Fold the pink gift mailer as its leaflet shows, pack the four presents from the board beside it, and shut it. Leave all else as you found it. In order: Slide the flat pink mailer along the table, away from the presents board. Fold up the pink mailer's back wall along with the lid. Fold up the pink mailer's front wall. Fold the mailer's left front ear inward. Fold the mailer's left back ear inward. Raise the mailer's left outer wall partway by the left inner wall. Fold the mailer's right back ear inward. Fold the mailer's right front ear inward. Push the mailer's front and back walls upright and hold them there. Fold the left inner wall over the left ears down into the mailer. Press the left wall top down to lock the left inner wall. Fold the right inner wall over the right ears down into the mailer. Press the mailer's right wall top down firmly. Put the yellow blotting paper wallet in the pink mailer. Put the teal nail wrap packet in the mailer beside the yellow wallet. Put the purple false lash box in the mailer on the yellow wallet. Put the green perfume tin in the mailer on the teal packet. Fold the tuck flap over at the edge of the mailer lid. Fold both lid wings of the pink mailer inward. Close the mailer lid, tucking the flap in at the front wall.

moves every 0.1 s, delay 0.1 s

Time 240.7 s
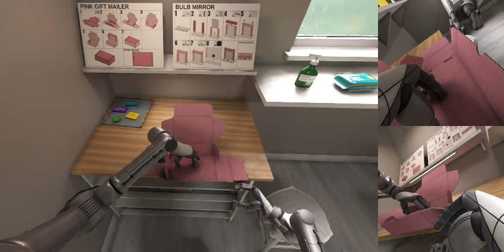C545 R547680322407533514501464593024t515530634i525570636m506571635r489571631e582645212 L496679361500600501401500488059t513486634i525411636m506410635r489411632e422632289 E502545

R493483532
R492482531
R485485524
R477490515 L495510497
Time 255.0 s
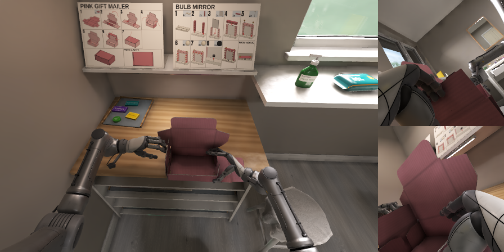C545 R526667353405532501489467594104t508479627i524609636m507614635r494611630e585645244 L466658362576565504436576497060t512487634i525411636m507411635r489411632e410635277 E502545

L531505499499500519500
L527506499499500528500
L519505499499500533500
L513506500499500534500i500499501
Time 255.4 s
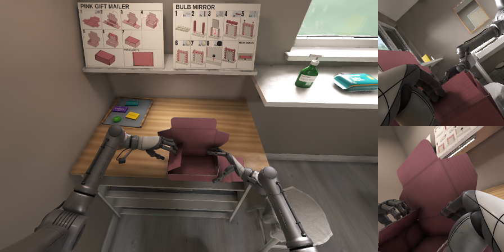C545 R526667353405532501489466594104t508479627i524609636m507614635r494611630e585645245 L477661361553585502415553496060t512487634i525410635m507412635r489411632e411635278 E502545

L509511501499502532500i499501501
L506517502500505529500
L501520503501509524500
L496520503501511517500
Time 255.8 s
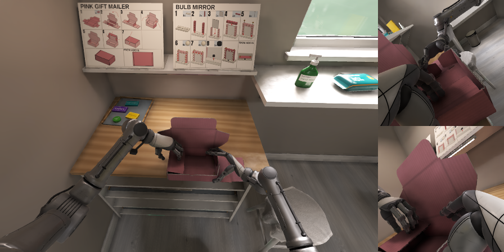C545 R525667353405532501489466594104t508479627i524609636m507614635r494611630e585645245 L478667362512599500401512501060t512487634i525411636m507411635r489411632e410630287 E502545

L495513502500508509500
hold
Li500501500
L500500500
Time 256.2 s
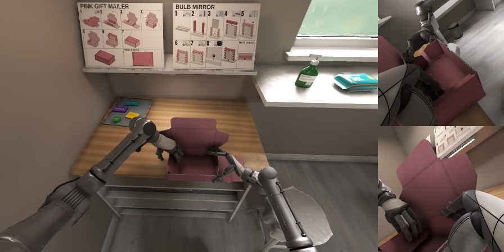C545 R525667353405532501490466594104t508479627i524609636m507614635r494611630e585645244 L476671362500600500400500510061t512487634i524410635m507411635r489411632e411626292 E502545

Lt501492500i500499500m500499500r500507500
Lt504478501r500510501
Lt503481501i500510500m500509500r499507502
Lt503481501i501512501m500511501r499507502
Lt502487499r498507502
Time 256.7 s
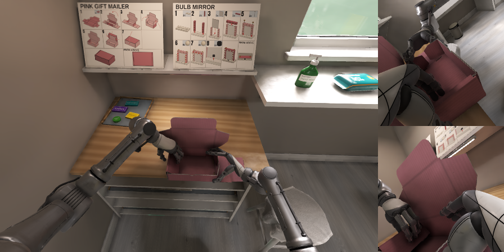C545 R525667353405532501490466594104t508479627i524609636m507614635r494611630e585645244 L476671362500600500400500510043t515471635i524411636m507411635r489417633e411626292 E502545

Li501506500m500504500r498507502
Lt501495499m500502500r499508501
Lt501493498m500502499r500509500
Lt502488496i500504500m500502500
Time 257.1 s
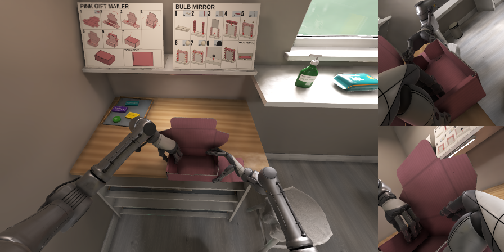C545 R525667353405532501490466594104t508480627i524609636m507614635r494611630e585645244 L476671362500600500400500510025t517460635i526419636m507419636r486423636e411626292 E502545

Lt503486495i500506500
Lt503485494
Lt503484494i500506499
Lt503484494i500506499
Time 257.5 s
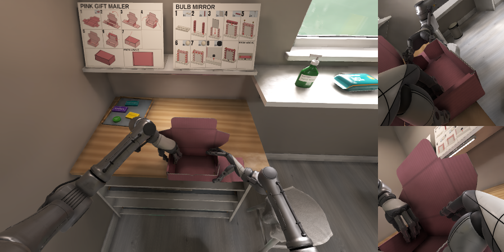C545 R526667353405532501490466594104t508480627i524609636m507614635r494611630e585645244 L476671362500600500400500510018t518456633i526423636m507421636r487427636e411626292 E502545

Lt499505501i499505499m500502499r501509497
Lt499506501m500506499r502514495
Lm500506499
Lt500503501m500505500r501509497
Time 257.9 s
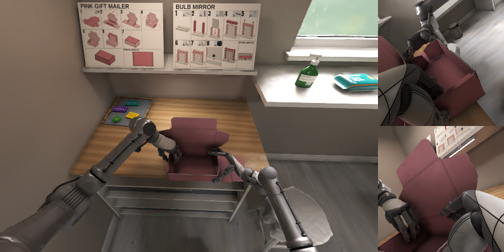C545 R526667353405532501489466593104t508480627i524609636m507614635r494611630e585645244 L476671362500600500401500510019t517459634i526426636m507423635r487430634e411626292 E502545

Lm500505500
Lt500501500m500505500r501506498
Lm500505500
Lt501492497i499505499m500502499r501502498
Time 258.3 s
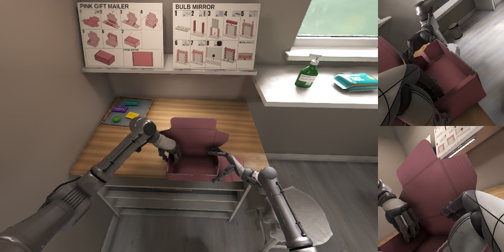C545 R525667353405532501490466593104t508480627i524609636m507614635r494611630e585645244 L477671362500600500401500510018t516462635i525428636m507430636r488433634e411626292 E502545

Lt502477491i498513496m500506497
Lt504465484i498520493m499510495
Lt504464482i498521492m499512495r500505498
Lt504466483r500508497
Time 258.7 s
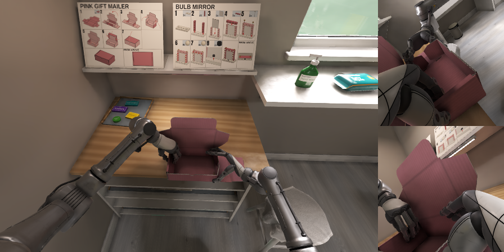C545 R525667353405532501490466593104t508480627i524609636m507614635r494611630e585645244 L476671362500600500400500510011t517458633i525431635m506431635r489432632e411626292 E502545

Lt503468483r500508497
Lt503471485
Lt502471484
Lt502471484
Lt502470484
Lt502471484
L499499500499500493500t502471484
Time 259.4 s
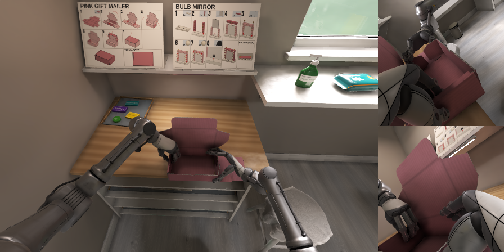C545 R526667353405532501489466593104t508480627i524609636m507614635r494612630e585645244 L476671362500600500400500510004t518454632i525434634m506435634r489436631e411626292 E502545

L497498500498499482500t502471484
L497499500499499481500t502471484
L498499500t501471485i497518493r500506498
L500499500500500497500t501472486
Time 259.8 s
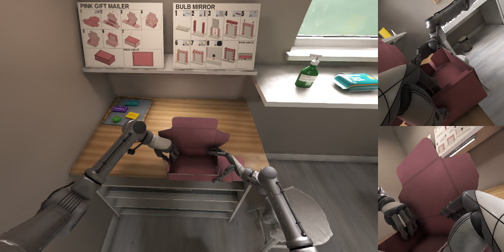C545 R526667353405532501489466593104t508480627i524609636m507614635r494612630e585645244 L476671362520598498402520509003t518453632i526433634m506434634r489435631e410628289 E502545

Lt501473486
L502500500500500507500t500473486
L505501500501500518500t500473486
L505500500502499519500t500473486
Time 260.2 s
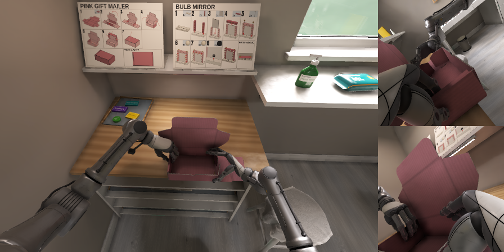C545 R526667353405532501489466593104t508480627i524609636m507614635r494612630e585645244 L476671362514599498401514510003t518453632i525433634m506434634r489435631e410628290 E502545

Lt500472485m500508497r500505498
Lt500471485i497517493m500507497r500504498
L500500499500500501500t500471485
Lt500471485r500505498
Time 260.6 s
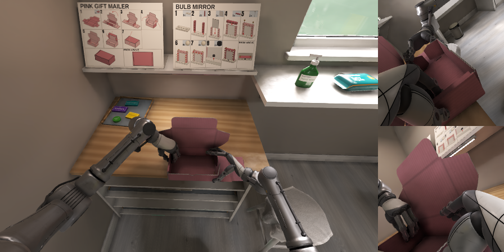C545 R525667353405532501489466593104t508480627i524609636m507614635r494612630e585645244 L476671362501600500400501509004t518454632i525434634m506435634r489436631e411626292 E502545

Lt500471485r500506498
R499499498 Lt498479490i498512496m500504499r500505498
R498489497 Lt497485493i499509497m500502499r500504498
R501480496 Lt496489496i499506498m500501500r500503499
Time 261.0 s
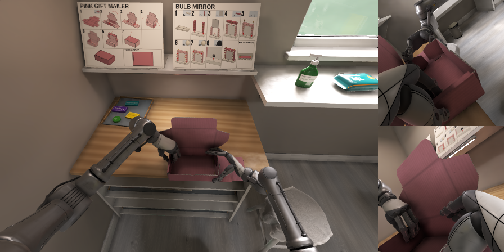C545 R525666353405532501489467594104t508480627i524609636m507614635r492611630e585645244 L476671362500600499400500510004t518455632i524434634m506435634r489436631e411626292 E502545

R506474494i501508496m500507496r499510497 Lt495492497i500505499m501500500
R514471492t500501501i501509496 Lt495493498i499504499r500502499
R521470490i501511495r500510496 Lt495494498i500503499m500499501
R518478492i500509496r500504498 Lt495494498m500500501
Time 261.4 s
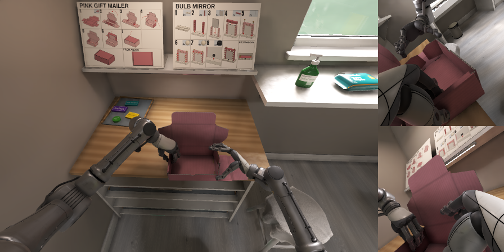C545 R529655350405532500490469594104t508481628i525613635m506620631r489619628e590644240 L476671362500600499400500510006t518456633i525434635m507434634r489436631e411626292 E502545

R509490495i500507496 Lt496494498r500501499
R502497499i500505497 Lt496494498m500501499
Ri500505497 Lt496494498
Ri500505497 Lt496495498r501500500
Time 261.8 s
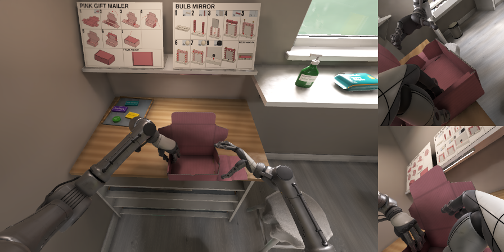C545 R533651349405531500490469595104t508482628i524616633m506621631r489621627e594643238 L476671362500600499400500510006t517456633i525434634m507434635r489436630e411626292 E502545

Ri500505497 Lt496495499
Ri501504497 Lt496495498
R499499498i501504497 L500498499t496495498i499503499r499500500
Ri501504497 Lt496495498i499502500
Ri500504497 Lt496495498
Ri500504497 Lt496495498r500499500
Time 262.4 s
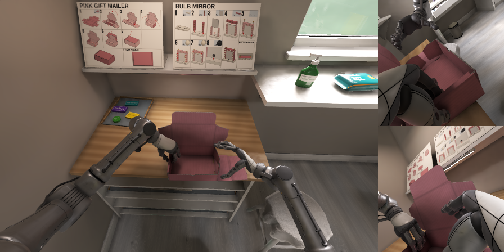C545 R533651348405531500490469595104t508482628i525617633m506621631r489621627e594643238 L476671362500600499400500510007t517456633i524433635m507434634r489435631e411626292 E502545

Ri500504497 Lt496495498i500503499
R500499499500501498500t500502501i500494502m500498501r500498501 Lt496496499
R501497498498503491500t501506503i500490502m500494503r500494503 Lt496496499
R501494496496505485500t501509505i500489502m500491505r500491504 Lt496495498
R501492495496507482500t501511504i501492499m500489503r500489503 Lt496495498
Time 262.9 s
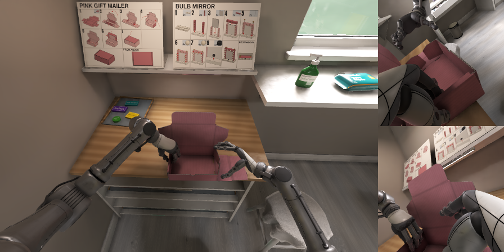C545 R533651348408539501490472595104t508485630i524606637m506617633r489618629e596642237 L476671362500600499400500509007t517457634i525433635m507434634r489435631e410626292 E502545

R501492496496508481500t501510503i501497498m500489502r500490502e493504495 Lt496495498
R501492497496508481500t502510501m500489500r500491501 Lt496495498
R500493497495508481500t501505500i500497499m500489500r500491500 Lt496495498
R499494497495507481500t501505500i500493500m500489500r500490500 Lt496496498
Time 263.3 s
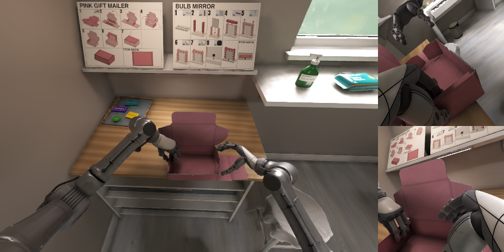C545 R534649347422562508494481598088t510498634i525600635m506603635r489605631e595643235 L476671362500600499400500509007t518456633i525433635m507434634r489435631e411626292 E502545

R499494497496507481500t501506500i500490500m500489500r500489500 Lt496496498
R496495496498506480500t501509500i500490500m500489500r500489500 Lt496496498
R493496495500506480500t502510500i500489500m500489500r500489500 Lt496495499
R487498493502504480500t502511500i500495500m500490500r500489500 Lt496495499
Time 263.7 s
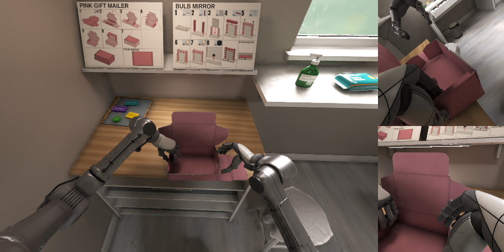C545 R534648346443582511500486599067t511506634i525589635m506589635r489591631e588645237 L476671362500600499400500509007t517457633i525433635m507434634r489435631e411626292 E502545

R481501492505502480500t502511500i500495500m500495500r500495500 Lt496495499
R475503491509500481500t501505500i500499500m501500500r500495500 Lt496495498
R471505490512498483500t500509499i500492499m500497499 Lt496495498
R467506489514496485500t500499500i500498500m500498500r500499500e493502491 Lt496495498
